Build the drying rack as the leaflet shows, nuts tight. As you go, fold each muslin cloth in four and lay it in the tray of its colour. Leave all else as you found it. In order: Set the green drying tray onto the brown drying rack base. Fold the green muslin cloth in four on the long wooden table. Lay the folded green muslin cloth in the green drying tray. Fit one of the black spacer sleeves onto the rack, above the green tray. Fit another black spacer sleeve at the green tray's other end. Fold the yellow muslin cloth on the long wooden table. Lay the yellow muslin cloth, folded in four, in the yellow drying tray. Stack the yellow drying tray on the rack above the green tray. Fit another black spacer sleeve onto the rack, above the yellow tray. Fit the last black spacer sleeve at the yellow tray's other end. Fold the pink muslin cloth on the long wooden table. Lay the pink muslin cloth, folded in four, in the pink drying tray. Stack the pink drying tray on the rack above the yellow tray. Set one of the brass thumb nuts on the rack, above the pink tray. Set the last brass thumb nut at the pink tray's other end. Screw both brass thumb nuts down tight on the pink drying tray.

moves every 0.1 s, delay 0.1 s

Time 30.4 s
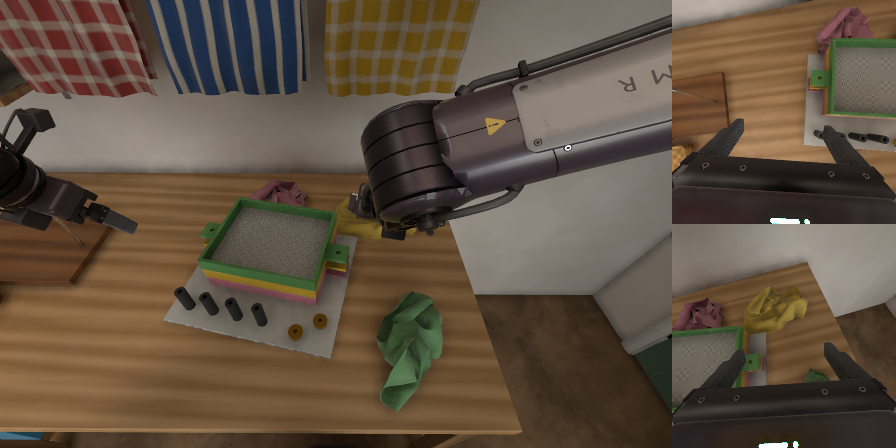C547 R525592341513577562598501478110e578501284 L400590336500591542597510477110e371543242 E500547

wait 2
R501499498
hold
R502499497
R502499497
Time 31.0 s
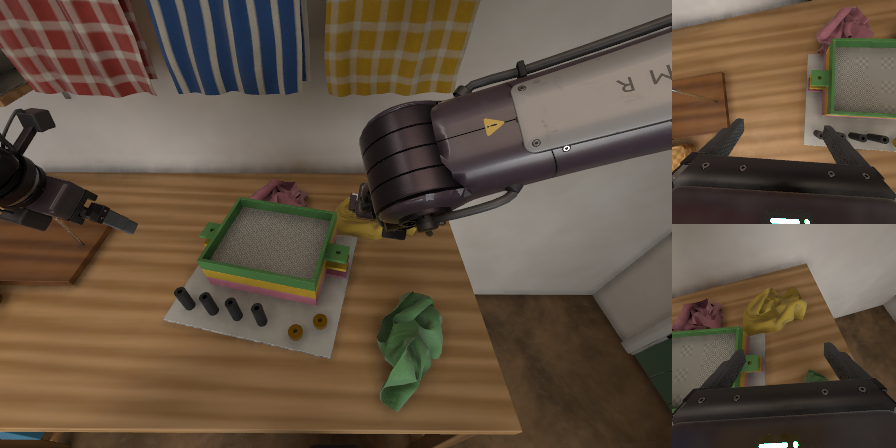C547 R526592341514577563598500479110e578501284 L400590336500591542597510477110e371543242 E500547

hold
hold
R496503500501500500494 L506503502502500499494
R490507501502500500481 L512507506504500498481
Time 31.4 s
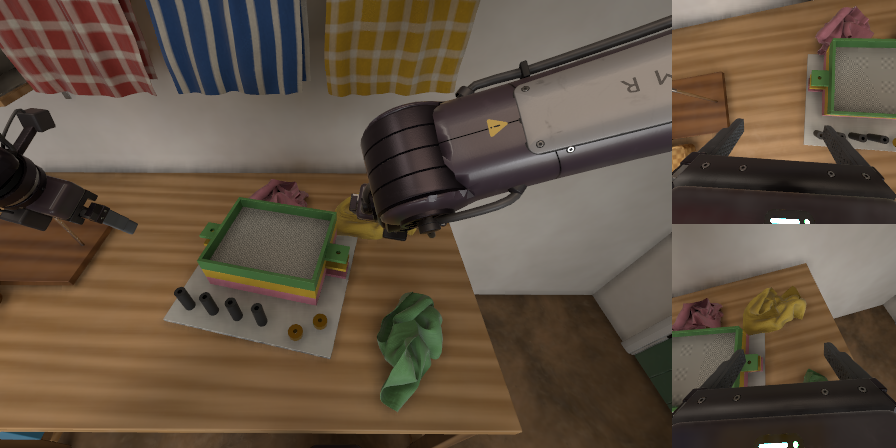C547 R526592340514577563598500479110e578501284 L400591336501590543597510477110e370543242 E500547

R484511501502500500500 L518511511505500497500
R480513502502500500466 L522514514507500497468
R477516503503500499500 L526517516508500496500e500505506
R476517503504500499468 L528518516509500495482e500507506
